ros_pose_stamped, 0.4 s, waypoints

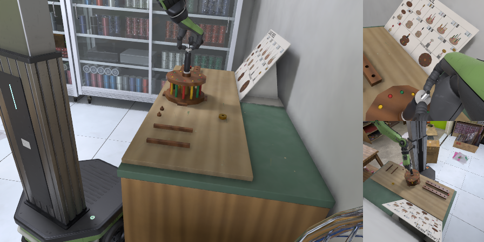R 304 -403 952, 11 11 -99, 74 -68 0, 11, tips 18 27 106, 18 63 108, 7 44 67, -10 41 59. Base. Camera -583 -832 1169, 79 39 -48, 47 -88 7
pose: {position: {x: 0.3045, y: -0.4026, z: 0.9515}, orientation: {x: -0.913, y: -0.401, z: -0.070, w: 0.028}}
gripper: {position: 0.0114}
thumb: {thumb_x: 0.0177, thumb_y: 0.0270, thumb_z: 0.1061}
index: {index_x: 0.0176, index_y: 0.0630, index_z: 0.1083}
middle: {middle_x: 0.0065, middle_y: 0.0437, middle_z: 0.0674}
ring: {ring_x: -0.0099, ring_y: 0.0413, ring_z: 0.0595}
base: {forward: 0.0000, left: 0.0000, turn_left: 0.000}

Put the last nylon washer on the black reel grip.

pose: {position: {x: 0.3045, y: -0.4028, z: 0.9400}, orientation: {x: -0.920, y: -0.384, z: -0.067, w: 0.027}}
gripper: {position: 0.0090}
thumb: {thumb_x: 0.0176, thumb_y: 0.0277, thumb_z: 0.1055}
index: {index_x: 0.0178, index_y: 0.0604, index_z: 0.1073}
middle: {middle_x: 0.0065, middle_y: 0.0437, middle_z: 0.0675}
ring: {ring_x: -0.0099, ring_y: 0.0420, ring_z: 0.0594}
